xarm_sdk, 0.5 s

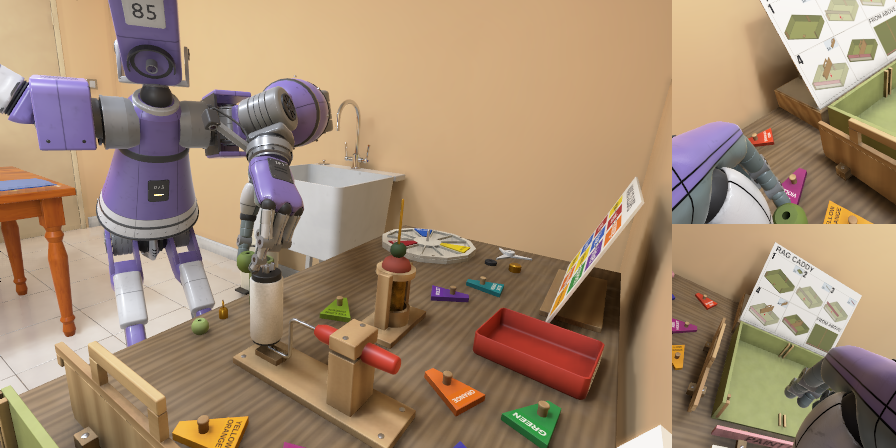R 486 -317 1144, 0 0 -100, 100 0 0, 96, tips 15 -12 123, 21 106 124, 4 106 125, -13 107 122. L 702 -3 957, 0 -31 -95, -100 -1 0, 13, tips 15 -27 124, 15 -67 125, 7 -43 68, -10 -41 61. Base. Camera 1154 -179 1144, -79 54 -27, 55 83 5
right.set_servo_cartesian([485.9, -316.8, 1143.6, -180.0, -0.1, 90.0])
right.set_gripper_position(850)
right.move_thumb(15.0, -12.0, 123.1)
right.move_index(21.1, 105.6, 124.2)
right.move_middle(4.0, 106.3, 125.3)
right.move_ring(-12.5, 106.7, 121.6)
left.set_servo_cartesian([702.4, -2.8, 957.0, -180.0, -18.2, -89.3])
left.set_gripper_position(115)
left.move_thumb(15.2, -27.1, 124.3)
left.move_index(15.4, -66.6, 125.0)
left.move_middle(6.7, -43.4, 68.1)
left.move_ring(-9.8, -41.3, 61.0)
base.move(0.0, 0.0, 0.0)

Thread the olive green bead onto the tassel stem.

right.set_servo_cartesian([485.7, -316.8, 1144.0, -180.0, 0.0, 90.0])
left.set_servo_cartesian([697.3, 113.9, 1008.6, -179.8, -18.0, -87.5])
left.set_gripper_position(0)
left.move_thumb(15.9, -31.5, 123.1)
left.move_index(15.9, -62.1, 124.0)
left.move_middle(6.6, -43.4, 68.0)
base.move(0.0, 0.1, 0.0)
